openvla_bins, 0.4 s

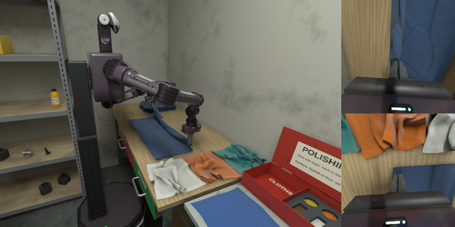R 124 180 1126, -3 94 33, -89 12 -44, 3. L -135 -46 1498, 19 88 44, -88 35 -33, 3. Base. Camera 1441, 3 -94 -34

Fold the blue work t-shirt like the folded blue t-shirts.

118 135 125 128 128 128 5 99 148 120 124 125 136 0 128 128 128
